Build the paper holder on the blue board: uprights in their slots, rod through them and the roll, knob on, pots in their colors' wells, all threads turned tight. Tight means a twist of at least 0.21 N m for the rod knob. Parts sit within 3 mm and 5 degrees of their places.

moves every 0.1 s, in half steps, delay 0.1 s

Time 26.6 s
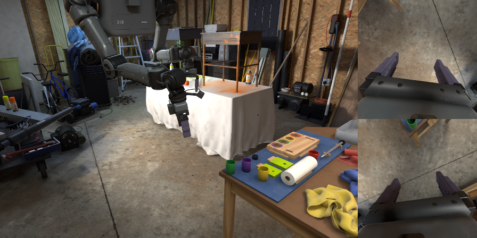C520 R503592464515599507518505402094e426532519 L510579580495599491404498527094e461531656

hold
L500500497
L502504490499506498500
L505508481498514494500
L508512465496522493500
L511514450494530489500
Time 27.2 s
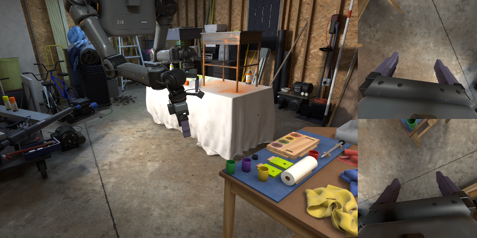C520 R503592464515599507518505402094e426532519 L511581577497599490406501534094e464533654

L512518436493540485500
L513520425493548482500
L515520411492556478500
L515520398493564475500
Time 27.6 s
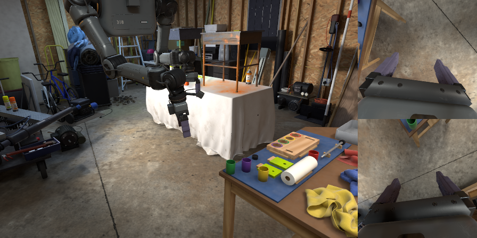C520 R503592464515599507518505402094e426532519 L514585562505599485423514562094e472538648

L514520391493572469500
L512518385492576465500
L510518383495580463500e570516443
L510518383497584458500e567512437
